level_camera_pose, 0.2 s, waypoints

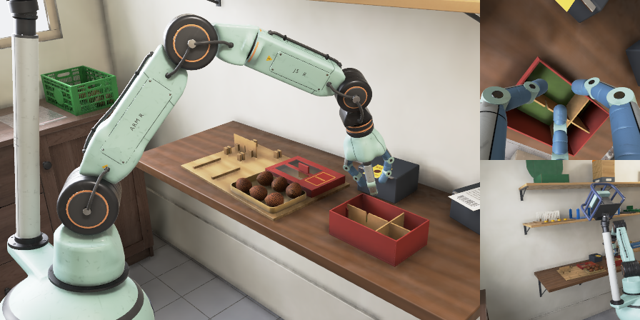R 279 563 1089, 26 96 15, 76 -11 -64, 34, tips 0 -26 146, 21 13 146, -21 12 146. Base. Camera 675, -2 41 91, 100 5 0
R570641522526596515576489436034t500500500i500500500m500500500 B500500500

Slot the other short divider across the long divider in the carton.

R562638535533593516581481445033
